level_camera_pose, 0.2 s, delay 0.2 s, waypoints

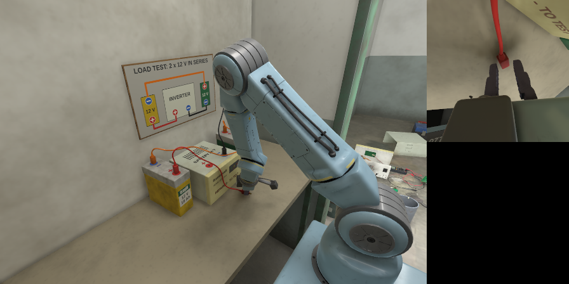R 97 542 647, -4 93 37, 4 -37 93, 25. Base. Camera 576, -3 44 90, 100 6 0
R524635412496593537504463593025 B500500500

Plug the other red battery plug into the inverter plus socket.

R524639413496593537504463593025
